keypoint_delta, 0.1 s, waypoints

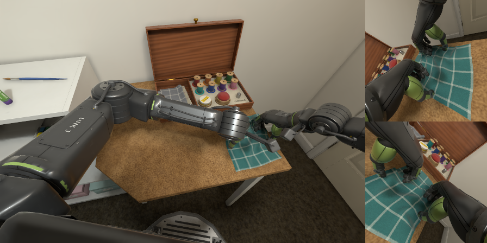R 302 499 336, 0 100 1, -44 -1 90, 41, tips 15 17 125, 21 74 125, 4 73 125, -12 73 121, -27 75 109. L 191 498 307, 0 100 0, -57 0 -82, 42, tips 15 -17 125, 21 -73 126, 4 -75 126, -12 -72 122, -28 -77 110. Base. Head 9 52. Camera 514, 0 78 62, 100 0 0

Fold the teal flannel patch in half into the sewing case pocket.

R500506501493499516510499481t500506499i500495500m500494500r500494500l500494500 L500506501505500506494500492t500498500i500509499m500507499r500506500l500505500 B500500500 E497499
